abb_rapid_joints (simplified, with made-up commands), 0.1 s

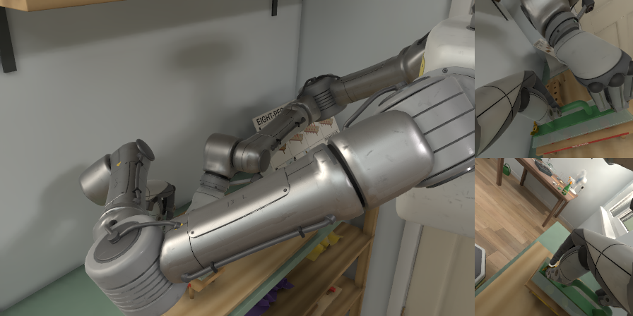R joints 55 31 -78 107 62 -48 -6, 494 73 115, 0 0 -100, -2 100 0, 2, tips 16 37 134, 17 64 136, 7 47 80, -11 44 71. L joints 49 39 -54 91 99 -55 -47, 607 56 150, -7 -21 -97, -1 98 -21, 0, tips 17 -42 134, 18 -54 135, 7 -47 76, -11 -44 67. Torso joints 901. Camera 44 778 759, 42 -79 -44, -88 -48 2
T_ROB_R: MoveAbsJ [54.9,30.6,-78.2,107.2,62.0,-47.8,-5.7], v10, fine, tool0;
T_ROB_R: g_MoveTo 2.4;
T_ROB_R: Set_thumb [16.3,36.9,134.3];
T_ROB_R: Set_index [16.8,64.0,135.9];
T_ROB_R: Set_middle [7.1,47.1,80.2];
T_ROB_R: Set_ring [-11.0,43.5,71.1];
T_ROB_L: MoveAbsJ [48.7,39.4,-54.3,90.8,99.2,-55.5,-47.4], v10, fine, tool0;
T_ROB_L: g_MoveTo 0.0;
T_ROB_L: Set_thumb [17.0,-41.5,134.3];
T_ROB_L: Set_index [18.3,-53.6,135.1];
T_ROB_L: Set_middle [6.5,-47.2,75.6];
T_ROB_L: Set_ring [-10.5,-43.7,67.3];
Set_torso [900.7];

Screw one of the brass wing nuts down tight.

T_ROB_R: MoveAbsJ [54.1,30.2,-78.2,106.6,60.8,-47.6,-4.9], v60, fine, tool0;
T_ROB_R: Set_thumb [16.0,36.4,134.8];
T_ROB_R: Set_index [16.7,63.9,135.9];
T_ROB_R: Set_middle [7.1,47.0,80.3];
T_ROB_R: Set_ring [-11.0,43.5,70.8];
T_ROB_L: MoveAbsJ [48.1,38.6,-54.9,89.1,98.9,-55.4,-48.5], v100, fine, tool0;
T_ROB_L: g_MoveTo 0.4;
T_ROB_L: Set_thumb [18.1,-49.8,131.8];
T_ROB_L: Set_index [19.6,-48.7,133.4];
T_ROB_L: Set_middle [6.5,-47.3,75.0];
T_ROB_L: Set_ring [-10.6,-43.7,67.4];
Set_torso [899.6];
